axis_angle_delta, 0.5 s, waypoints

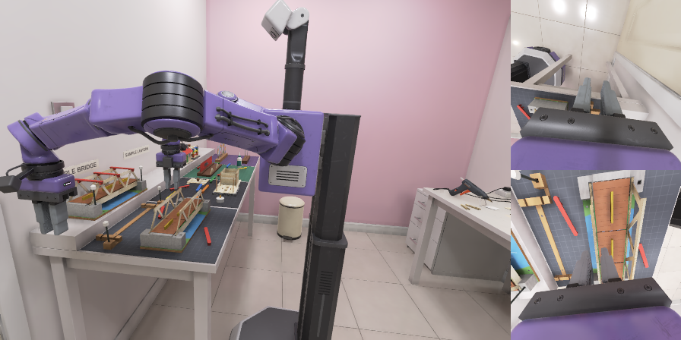R 467 36 150, 0 0 -100, -99 -13 0, 21. L 559 420 162, 0 0 -100, 100 5 0, 21. Base. Camera 47 855 449, 13 -96 -25, -99 -14 5

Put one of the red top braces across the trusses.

right position: 7.8 -5.3 -6.0; rotation: -0.01 -0.01 1.00 11.0
left position: 0.0 0.0 0.0
base: 0.0 0.0 0.0
